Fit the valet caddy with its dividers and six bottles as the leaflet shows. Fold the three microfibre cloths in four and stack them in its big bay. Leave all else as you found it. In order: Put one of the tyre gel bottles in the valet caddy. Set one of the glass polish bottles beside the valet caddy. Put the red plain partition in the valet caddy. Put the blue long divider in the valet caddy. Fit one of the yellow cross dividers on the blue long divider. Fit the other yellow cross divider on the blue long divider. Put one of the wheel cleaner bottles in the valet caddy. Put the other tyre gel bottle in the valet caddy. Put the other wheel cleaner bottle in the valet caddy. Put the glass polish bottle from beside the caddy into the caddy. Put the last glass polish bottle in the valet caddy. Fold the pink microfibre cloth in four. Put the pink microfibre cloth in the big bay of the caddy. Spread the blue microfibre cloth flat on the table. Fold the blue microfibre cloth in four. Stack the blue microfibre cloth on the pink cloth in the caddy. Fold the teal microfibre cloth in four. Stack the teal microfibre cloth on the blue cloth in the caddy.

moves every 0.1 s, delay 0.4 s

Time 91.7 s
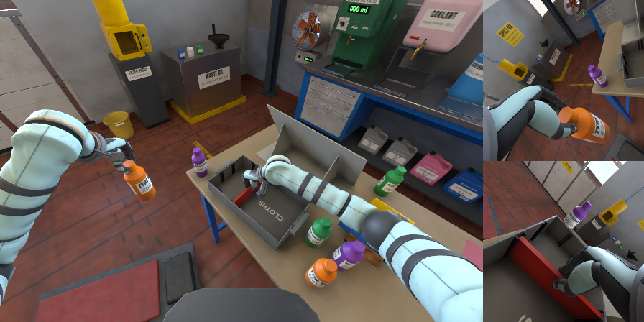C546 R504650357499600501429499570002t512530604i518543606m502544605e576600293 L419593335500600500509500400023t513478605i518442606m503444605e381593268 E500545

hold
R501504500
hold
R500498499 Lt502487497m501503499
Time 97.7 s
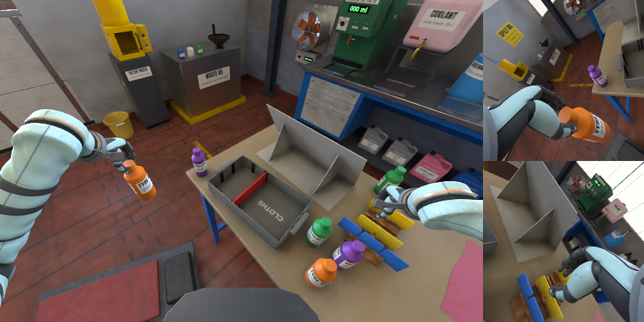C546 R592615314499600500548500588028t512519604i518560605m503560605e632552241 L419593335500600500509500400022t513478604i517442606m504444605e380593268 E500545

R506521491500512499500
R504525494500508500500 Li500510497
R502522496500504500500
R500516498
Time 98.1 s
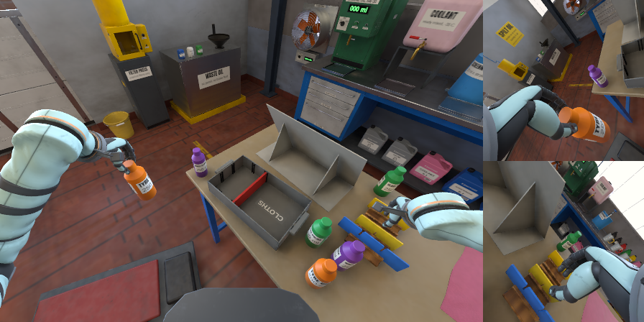C546 R598622310499600501567500575028t512519604i518560605m503560605e632556240 L419593335500600500509500400023t513478605i517442606m503444605e380593268 E500545

R500509499
R500502499500500500500 Lt502485496i499512497m500504499
Lt502484496
hold
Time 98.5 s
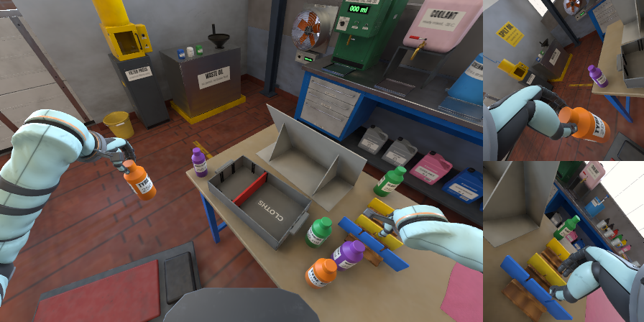C546 R600632308500600501576500565028t512519604i518560605m503560605e631567239 L419593335500600500509500400023t513478605i518442605m503444605e380593268 E500545

Lt501485496
hold
Lt501488497i500510498m501503499
hold
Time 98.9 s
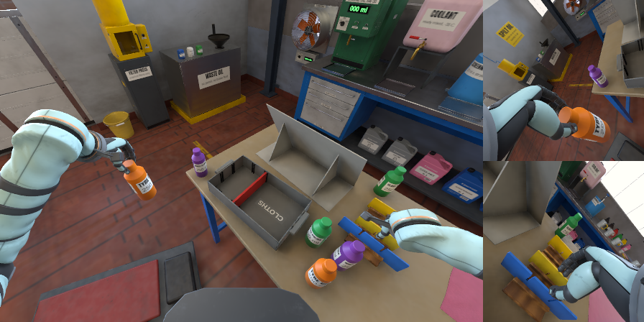C546 R600635308500600500576500565028t512519604i518560605m503560605e630570239 L419593335500600500509500400022t513478605i518442605m503444605e380593268 E500545

Lt501489497i499509498
Lt501490498m500502499
R499499498 Lt501491498i499508498
hold
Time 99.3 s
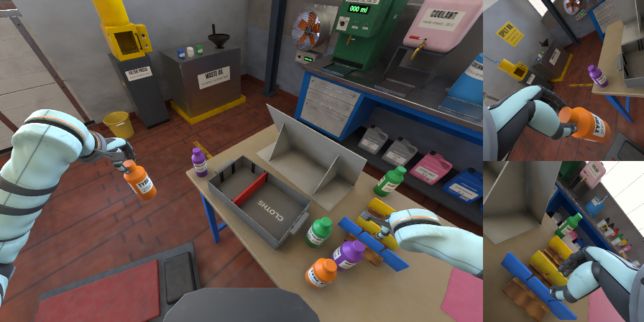C546 R600635308500600500576500565028t512519604i518560605m503560605e630570239 L419593335500600500509500400023t513478605i518442606m503444605e380593268 E500545

R499498499 Lt501491498
Lt501490498
hold
hold
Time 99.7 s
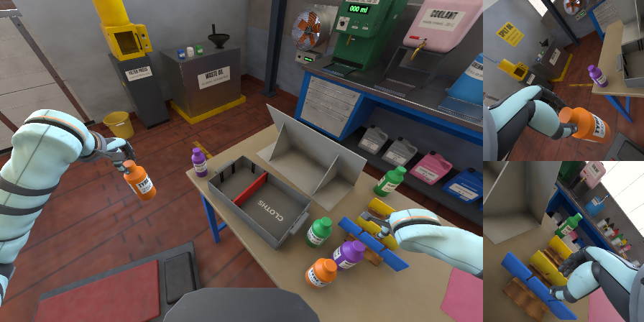C546 R600635308500600500576500565028t512519604i518560605m503560605e630570239 L419593335500600500509500400023t513479605i517442606m504444605e380593268 E500545

R500503499i500499500m500499500
R500507499t500501500i500498500m500498500
R500510499t501505499i500497499
R500513499t500502500i500498500m500498500
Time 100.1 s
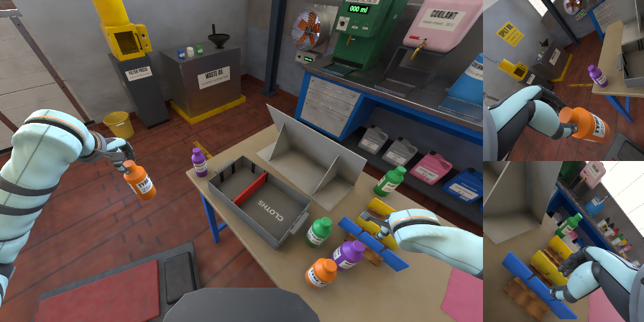C546 R600635308500600500576500565028t512519604i518560605m503560605e630570239 L419593335500600500509500400023t513479605i517442606m504444605e380593268 E500545

R500514499500501500500t501505499i500497499
R500514499t501512497i500492498m500496498
R500514499t500499500i500500501m500499500 Lt501491498
R500513499t500506499i500496500m500497500
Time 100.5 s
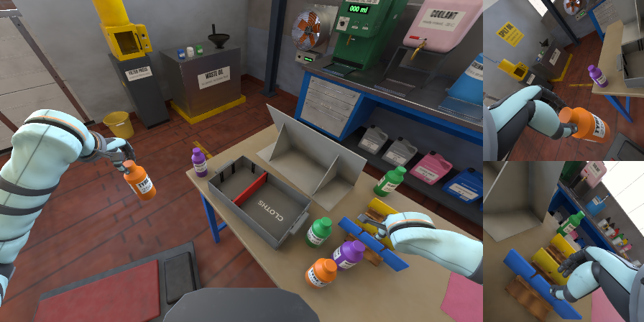C546 R600639308500600500576500565024t513522604i518557605m503558605e630573238 L419593335500600500509500400023t513479605i517442606m504444605e380593268 E500545

R500510499t499495502i500503501m500500501
R500506499t500502500i500497499m500499500
R500502499500500500500t500495501i500503500m500501500
hold
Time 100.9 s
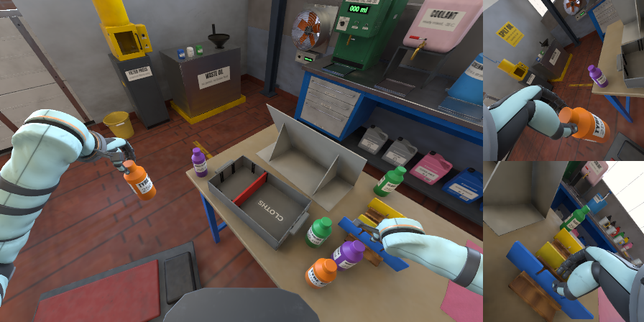C546 R600646308500600500577500564016t513527603i518554605m503556605e628579238 L419593335500600500509500400023t513479605i517442606m504444605e380593268 E500545

hold
Ri500501501
Rt500502500i500499500m500498500 Lt501487496i500509497
Rt500504500i500496500m500496500 Lt502479493i500514495m500505498
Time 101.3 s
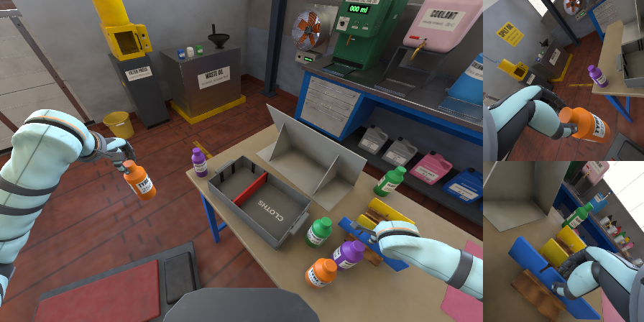C546 R600649308500600500577500564017t513526604i518554605m503555605e627581238 L419593335500600500509500400023t513479605i517442606m504444605e380593268 E500545

Ri500495500 Lt503472489i500519493m500508497
Rt500503500m500496500 Lt503469487i499522492m500509497
Rt500503500i500496500m500496500 Lt504467485i499524491m500510496
Ri500495500m500496500 Lt504468486
Rt500503500i500495500m500496500 Lt504469486i498523491
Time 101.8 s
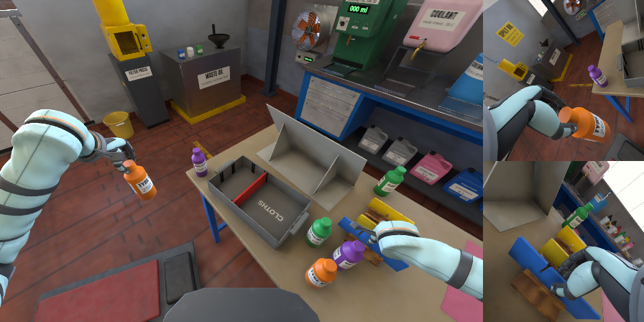C546 R600649308500600500577500564016t513526604i518554605m503553605e627581238 L419593335500600500509500400022t513478604i518442605m504444605e380593268 E500545

Rt500503500i500495500m500495500 Lt506473489i494521492m501507498
Rt500503500i500495500m500495500 Lt507476491i493519493m501506498
Rt500503500i500495500m500495500 Lt507479492i495518494m501505498
Rt500505498i500496498m500499499 Lt506481494i497516495m501504499
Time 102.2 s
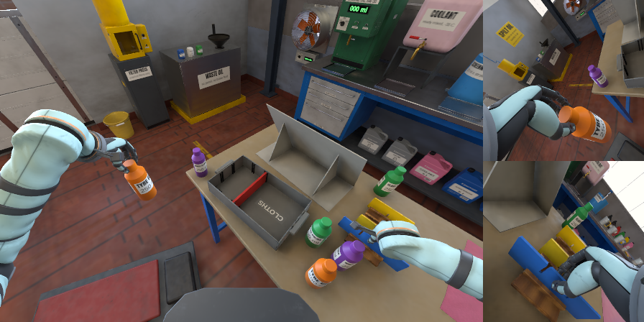C546 R600649308500600500577500564006t513529604i518548605m503548605e627581238 L419593335500600500509500400019t510476604i523443605m503446604e380593268 E500545

Rt502519492i499487494m501495497 Lt504482494i498515495m501503499
Rt504531483i498480488m501491494 Lt502483495i498515496
Rt505533480i497478486m501489493 Lt501484495i498515496m501502499
Rt505533480m501488493 Lt501482494i499517495
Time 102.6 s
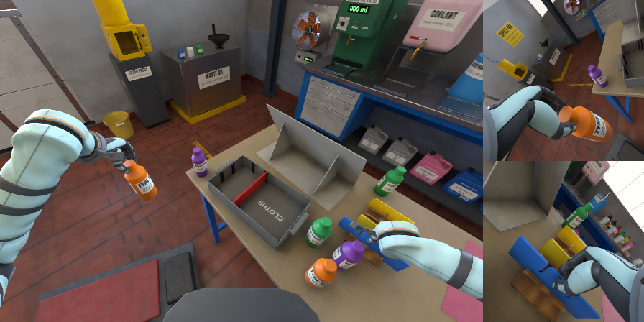C546 R600649308500600500577500564002t513530605i518544606m503544606e627581238 L419593335500600500509500400020t513477604i519442606m503446604e380593268 E500545

Ri497477487 Lt501481494m501503499
Rt505532481 Lt501479493i499519494
Lt501478492i498520493m501504498
hold
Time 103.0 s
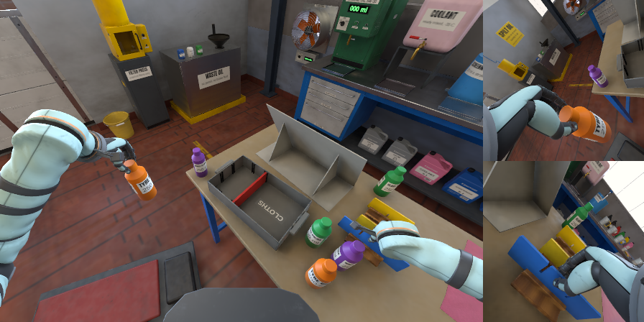C546 R600649308500600500577500564000t513533603i518543605m503544604e627581238 L419593335500600500509500400021t515477604i518441606m503446605e380593268 E500545

hold
Lt502477491m501505498
Lt502476491i499521493
L499498498
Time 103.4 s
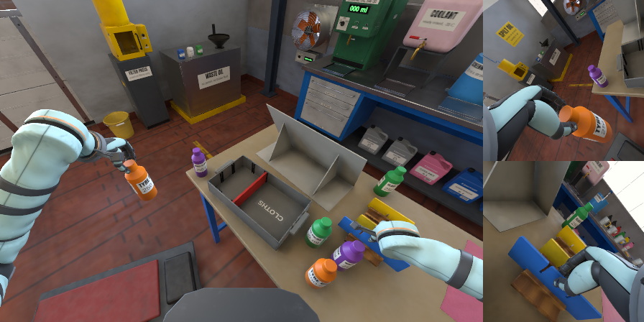C546 R600649308500600500577500564000t513533603i518543605m502544604e627581238 L419593335500600500509500400020t514476604i518441606m503446604e380593268 E500545

Lt501476491
L499498499
hold
Lt501477491i500520493
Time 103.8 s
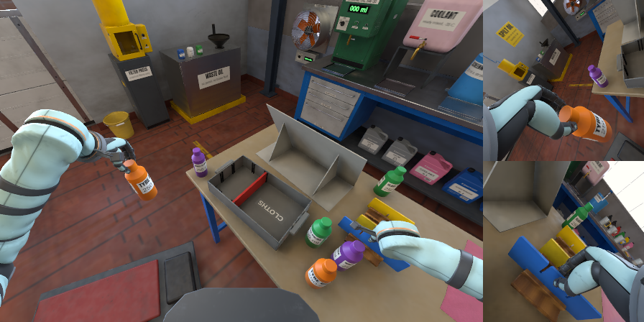C546 R600649308500600500577500564000t513533603i518543605m502544604e627581238 L419593335500600500509500400020t514476604i517441606m503446604e380593268 E500545

R500498499
R500495499 Lt501478492
R500491499
R500488499
